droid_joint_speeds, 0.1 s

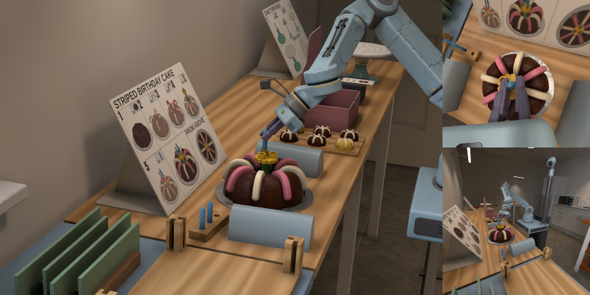R joints 24 48 75 121 -125 50 -103, 551 256 155, 62 34 -70, 48 -88 0, 11. Torso joints 519. Base. Camera 124 1935 753, 29 -89 -35, -95 -32 4

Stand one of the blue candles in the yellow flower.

[0.00, 0.00, 0.00, 0.00, 0.00, 0.00, 0.00, 0.63, 0.000, 0.000, 0.000, 0.00]
